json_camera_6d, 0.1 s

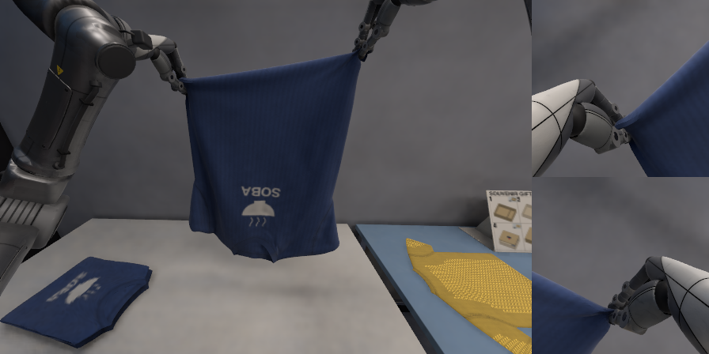R 229 -309 441, -14 44 89, -16 -89 42, 0, tips 17 39 135, 26 52 135, 7 57 138, -11 51 131. L -213 -232 473, 14 44 89, -15 90 -42, 0, tips 18 -45 134, 26 -55 136, 6 -53 136, -11 -51 131. Base. Head 0 22. Camera 682, 0 -93 -38
{"right": {"position": [0.229, -0.309, 0.441], "rotation": [-0.978, 0.080, -0.190, -0.155, -0.894, 0.421], "gripper": 0.000, "thumb": [0.017, 0.039, 0.135], "index": [0.026, 0.052, 0.135], "middle": [0.007, 0.057, 0.138], "ring": [-0.011, 0.051, 0.131]}, "left": {"position": [-0.213, -0.232, 0.473], "rotation": [0.978, 0.076, -0.193, -0.152, 0.896, -0.417], "gripper": 0.000, "thumb": [0.018, -0.045, 0.134], "index": [0.026, -0.055, 0.136], "middle": [0.006, -0.053, 0.136], "ring": [-0.011, -0.051, 0.131]}, "base": [0.000, 0.000, 0.000], "head": [-0.001, 0.382]}

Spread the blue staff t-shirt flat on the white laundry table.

{"right": {"position": [0.229, -0.309, 0.444], "rotation": [-0.978, 0.080, -0.190, -0.155, -0.893, 0.423], "gripper": 0.000, "thumb": [0.022, 0.081, 0.113], "index": [0.018, 0.029, 0.123], "middle": [0.005, 0.039, 0.129], "ring": [-0.011, 0.052, 0.131]}, "left": {"position": [-0.213, -0.231, 0.476], "rotation": [0.978, 0.075, -0.194, -0.152, 0.895, -0.418], "gripper": 0.000, "thumb": [0.023, -0.083, 0.113], "index": [0.018, -0.030, 0.124], "middle": [0.005, -0.039, 0.128], "ring": [-0.011, -0.051, 0.131]}, "base": [0.000, 0.000, 0.000], "head": [-0.001, 0.384]}
